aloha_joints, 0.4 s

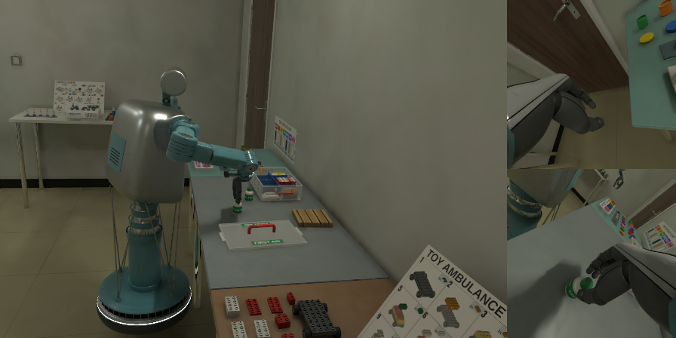R joints 93 126 -97 125 124 -63 -81, 246 -429 849, 0 0 -100, 41 91 0, 36, tips 15 22 125, 21 72 125, 4 72 125. L joints 62 75 -34 61 79 -62 -10, 544 656 892, 1 0 -100, -98 -21 -1, 12, tips 15 -28 124, 15 -66 126, 6 -43 74. Torso joints 200. Base. Camera -659 -1732 1482, 57 76 -30, 81 -58 7
[1.078, 1.303, -0.587, 1.057, 1.384, -1.080, -0.167, 0.13, 0.015, -0.028, 0.124, 0.015, -0.066, 0.126, 0.006, -0.043, 0.074, 1.624, 2.198, -1.693, 2.190, 2.170, -1.101, -1.410, 0.37, 0.015, 0.022, 0.125, 0.021, 0.072, 0.125, 0.004, 0.072, 0.125, 0.200, 0.000, 0.000, 0.000]

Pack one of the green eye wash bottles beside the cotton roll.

[1.077, 1.303, -0.587, 1.057, 1.384, -1.080, -0.167, 0.13, 0.015, -0.027, 0.124, 0.015, -0.066, 0.126, 0.006, -0.043, 0.074, 1.623, 2.195, -1.708, 2.190, 2.164, -1.087, -1.417, 0.30, 0.015, 0.027, 0.125, 0.021, 0.067, 0.125, 0.004, 0.067, 0.125, 0.200, 0.000, 0.000, 0.000]
